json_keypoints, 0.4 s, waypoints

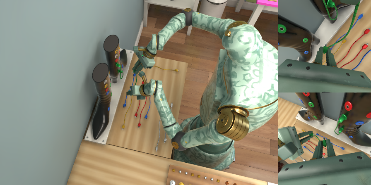R 530 -65 221, 44 36 -82, 63 -78 0, 14. L 537 38 138, 64 -11 -76, -72 -41 -55, 12. Base. Camera 348 730 1459, 9 -47 -88, -97 -22 2
{"right": {"points": [476.9, -108.6, 319.5, 519.1, -52.0, 221.0, 540.7, -78.5, 220.9]}, "left": {"points": [459.9, 51.1, 229.1, 525.4, 30.9, 129.3, 548.9, 44.3, 147.3]}, "base": [0.0, 0.0, 0.000]}

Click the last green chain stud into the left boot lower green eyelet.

{"right": {"points": [495.8, -112.1, 292.6, 538.0, -56.5, 194.5, 552.0, -70.8, 194.5]}, "left": {"points": [493.4, 78.4, 244.7, 561.5, 68.0, 145.9, 567.1, 86.8, 149.8]}}
